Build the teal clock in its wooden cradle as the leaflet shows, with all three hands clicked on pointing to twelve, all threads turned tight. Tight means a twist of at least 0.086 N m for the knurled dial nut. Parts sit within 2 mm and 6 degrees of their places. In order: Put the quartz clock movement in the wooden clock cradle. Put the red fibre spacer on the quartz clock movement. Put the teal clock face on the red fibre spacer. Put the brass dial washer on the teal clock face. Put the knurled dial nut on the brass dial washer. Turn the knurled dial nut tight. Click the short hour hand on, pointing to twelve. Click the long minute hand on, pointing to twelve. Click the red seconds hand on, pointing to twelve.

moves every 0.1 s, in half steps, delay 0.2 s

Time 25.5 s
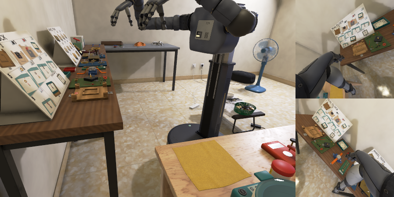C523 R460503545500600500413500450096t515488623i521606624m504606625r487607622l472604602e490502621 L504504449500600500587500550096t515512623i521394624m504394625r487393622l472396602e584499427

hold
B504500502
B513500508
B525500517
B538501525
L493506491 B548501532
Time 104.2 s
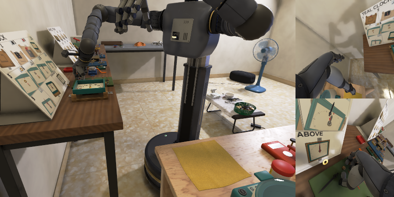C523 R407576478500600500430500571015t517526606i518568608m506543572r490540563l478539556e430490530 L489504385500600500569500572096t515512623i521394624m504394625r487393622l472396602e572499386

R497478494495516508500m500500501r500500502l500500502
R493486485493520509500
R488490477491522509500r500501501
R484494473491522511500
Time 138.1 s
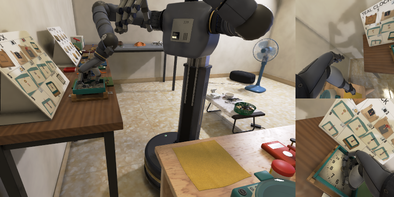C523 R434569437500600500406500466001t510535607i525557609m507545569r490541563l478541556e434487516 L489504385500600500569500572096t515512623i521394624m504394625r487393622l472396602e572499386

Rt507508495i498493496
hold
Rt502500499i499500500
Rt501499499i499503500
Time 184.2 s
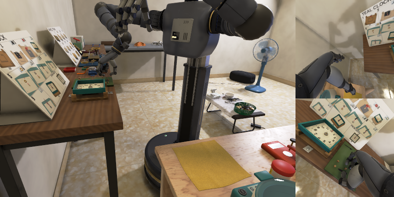C523 R445569477500600500406500466013t518527606i518567607m506544574r490540566l478539559e429486546 L489504385500600500569500572096t515512623i521394624m504394625r487393622l472396602e572499386

hold
hold
R498508498
R496518496t500503499i500497499m500500499r500500499e498522498
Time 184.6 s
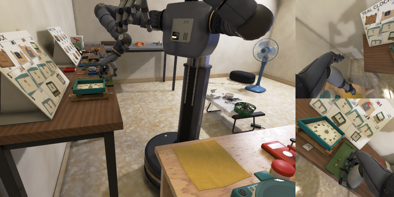C523 R445571477500600500406500466013t518527606i518567607m506544574r490540566l478539559e429487546 L489504385500600500569500572096t515512623i521394624m504394625r487393622l472396602e572499386

R498522496500498498500t500502500i500498500m501500500r499500500e498526502
R500518500t500502500i500498500m500500499e500526504
R500512500500500500500t500499501i500501501m500500501r500500501
R500508500t500500501i500500501
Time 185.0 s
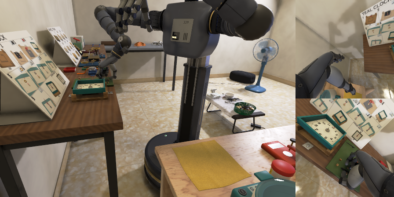C523 R445574476501600500406501466010t518529606i518565607m507544574r490540566l478539559e428491546 L489504385500600500569500572096t515512623i521394624m504394625r487393622l472396602e572499386

R500504500
hold
hold
hold
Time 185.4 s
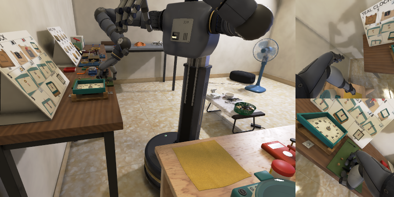C523 R445576476500600500406500466010t518529607i518565608m506543575r490540566l478539559e428492546 L489504385500600500569500572096t515512623i521394624m504394625r487393622l472396602e572499386

Rt500505499i501494499
hold
Ri500495500
Rt500502500i500495500
Ri500495500
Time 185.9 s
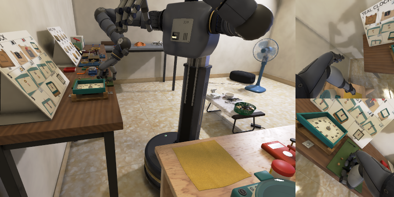C523 R445576476500600500406500466003t518533606i519560608m506543575r490540566l478539559e428492546 L489504385500600500569500572096t515512623i521394624m504394625r487393622l472396602e572499386

Rt500502500i501495500
Rt500503500i501495500
Rt500503500
Rt500503500
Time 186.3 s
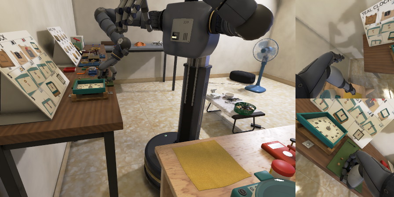C523 R445576476500600500406500466000t518535606i519555608m506543575r490540566l478539559e428492546 L489504385500600500569500572096t515512623i521394624m504394625r487393622l472396602e572499386

Rt500504500
Rt500499500
Rt500502498i500497498m500500499r500500499
Rt500503497i500495497m500500497r500500497l501500497
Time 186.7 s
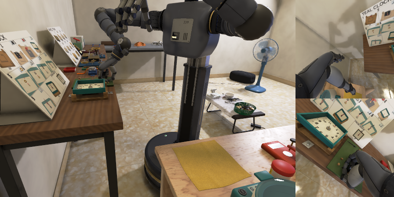C523 R445576476500600500406500466000t518538607i519552608m506543575r490540566l478539559e428492546 L489504385500600500569500572096t515512623i521394624m504394625r487393622l472396602e572499386

Ri501496498
R500494500m500500497r500500497
R500484500t501503499m500500497r500500497l500500498
R500476500m500500497r500500497l500500498
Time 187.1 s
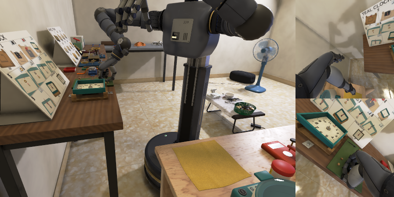C523 R445576476500600500406500466000t517539605i519550607m506543572r490540564l479539557e428492546 L489504385500600500569500572096t515512623i521394624m504394625r487393622l472396602e572499386

R502472500m500500497r500500497l500501498
R502472500t500502499i499499499m500500497r500501498l501501498
R500474500m500501498l500501499
R500482500r500502500
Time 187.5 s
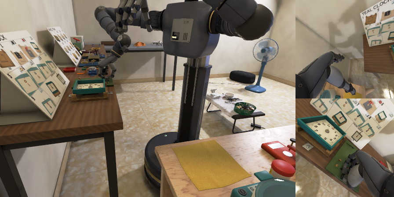C523 R445571476500600500406500466000t518539606i520550607m506544568r490540560l479540555e428490547 L489504385500600500569500572096t515512623i521394624m504394625r487393622l472396602e572499386

R500490500i500498499m500500501l500500501
hold
Rr500500501
hold
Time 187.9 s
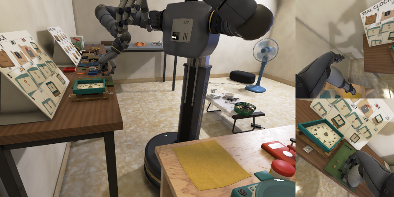C523 R445567476500600500406500466000t518539606i519551607m506544567r490542560l478541554e429488549 L489504385500600500569500572096t515512623i521394624m504394625r487393622l472396602e572499386

Rt500500499i500500499m500500501l500500501
Rt500496500i499506500m500500502r500500502l500500502
Rt500492501i498512501m500501504
Rt500491503i498513501m500501504r500500502l500500502
Rt500494501m500500502r500500502
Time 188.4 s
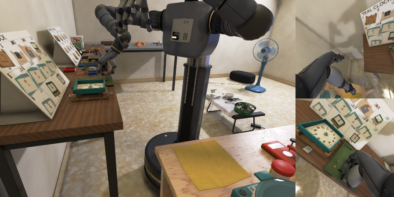C523 R445567476500600500406500466000t517537605i519554607m507544569r490541562l478540556e429488549 L489504385500600500569500572096t515512623i521394624m504394625r487393622l472396602e572499386

Rm500500502l500500502
Rr500500502
hold
R500504500m500499501r500499501l500499501
R500512500
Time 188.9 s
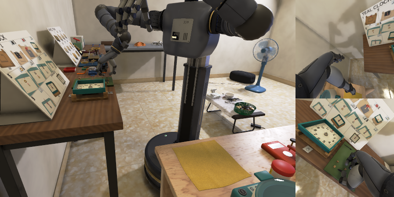C523 R445567476500600500406500466010t517529607i517565608m507544573r490541564l478540558e429488549 L489504385500600500569500572096t515512623i521394624m504394625r487393622l472396602e572499386

R500516500r500499501l501499501
R500514500
R500510500
hold
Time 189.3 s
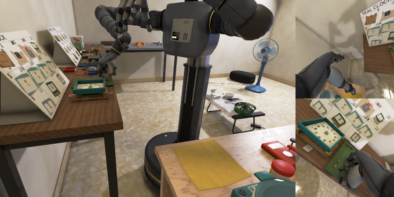C523 R445569476500600500406500466010t517529607i517565608m507543574r490540565l478539559e429489548 L489504385500600500569500572096t515512623i521394624m504394625r487393622l472396602e572499386

hold
hold
R500506500500490500500
R500516502500482500500
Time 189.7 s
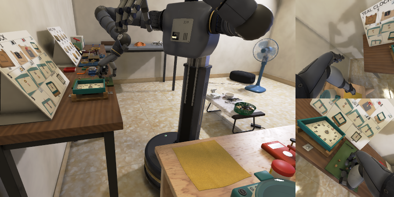C523 R445571476500600500406500466010t517529607i517565608m507543574r490540566l479539560e428490548 L489504385500600500569500572096t515512623i521394624m504394625r487393622l472396602e572499386

R500520504500488500500
R500520502
R500514498
R500510498
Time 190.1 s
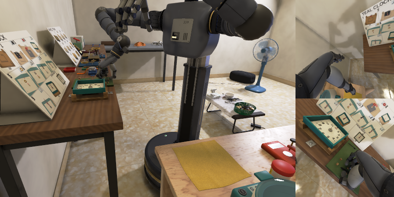C523 R444575477500600500409500458010t517529607i517565608m507543574r490540566l479539560e428492549 L489504385500600500569500572096t515512623i521394624m504394625r487393622l472396602e572499386

hold
hold
hold
Rt500505500i501495500
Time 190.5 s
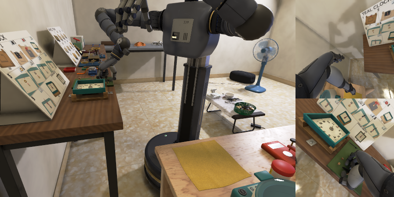C523 R445576476500600500409501458010t517529607i517565608m507543574r490540566l479539560e428493549 L489504385500600500569500572096t515512623i521394624m504394625r487393622l472396602e572499386

R500500500
Ri501495500
Ri500495500
Rt500501500i500495500
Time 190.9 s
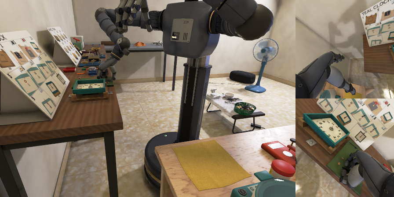C523 R445576476500600500409500458003t517533607i518560608m507543574r490540566l479539560e428493549 L489504385500600500569500572096t515512623i521394624m504394625r487393622l472396602e572499386

Rt500502500i500495500
Rt500503500i501495500
Rt500503500i501495500
Rt500503500
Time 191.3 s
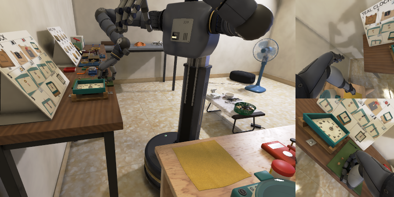C523 R444576476500600500409500458000t517536607i519554608m507543574r490540566l479539560e428493549 L489504385500600500569500572096t515512623i521394624m504394625r487393622l472396602e572499386

Rt500499499i500499499
Rt500502497i500497497m500500499r500500499l500500499
Rt501503497i501496497m500500497r500500497l500500497
R500494500t501505498
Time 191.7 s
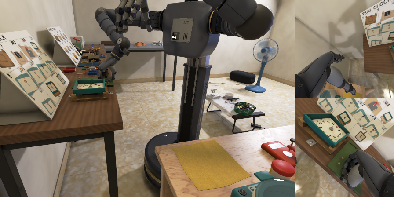C523 R444576476500600500409500458000t517536607i519552608m507543573r490540566l479539559e428493549 L489504385500600500569500572096t515512623i521394624m504394625r487393622l472396602e572499386

R500484500m500500497r500500497l501500497
R500474500m500500497r500500497
R502472500m500500497l500501498e501480506
R502472500m500500497r500500497l500500498e501480506
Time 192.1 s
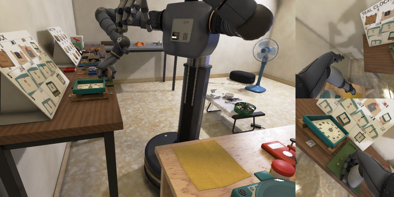C523 R444574476500600500409500458000t518536607i520552607m507543570r491540562l479539556e428492549 L489504385500600500569500572096t515512623i521394624m504394625r487393622l472396602e572499386

R500474500e501482508
R500480500m500500497r499501498l500501498
hold
hold
